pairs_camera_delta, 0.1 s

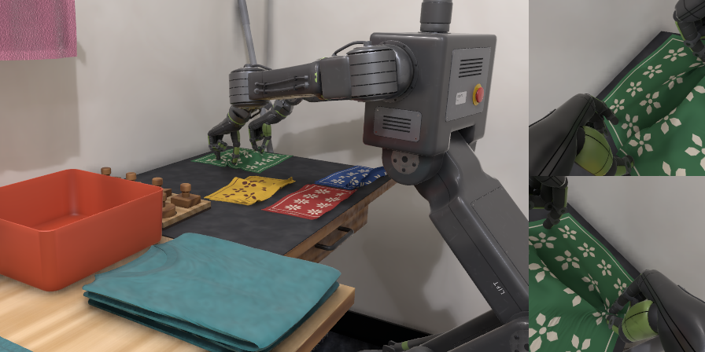R -19 -88 1883, -6 96 28, -94 -15 32, 0, tips 15 38 124, 17 52 125, 6 45 63, -10 43 56, -22 42 51. L -117 -55 1725, -3 96 28, 75 20 -63, 34, tips 15 -13 124, 15 -80 125, 6 -44 75, -10 -40 66, -22 -39 59. Base. Camera 1201, 2 -96 -27

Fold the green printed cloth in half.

R: position x=+0 y=+2 z=+2 rotation rx=+0.1 ry=+0.0 rz=-0.1 thumb thumb_x=+2 thumb_y=+15 thumb_z=-5 index index_x=+3 index_y=-15 index_z=-7 middle middle_x=+0 middle_y=+0 middle_z=+0 ring ring_x=+0 ring_y=+0 ring_z=+0 little little_x=+0 little_y=+0 little_z=+0 | L: position x=+0 y=+1 z=-1 grip=-3 thumb thumb_x=+0 thumb_y=-3 thumb_z=+0 index index_x=+0 index_y=+5 index_z=+0 middle middle_x=+0 middle_y=+0 middle_z=-1 ring ring_x=+0 ring_y=+0 ring_z=+0 little little_x=+0 little_y=+0 little_z=+0 | base forward=+0 left=+0 turn_left=+0.0
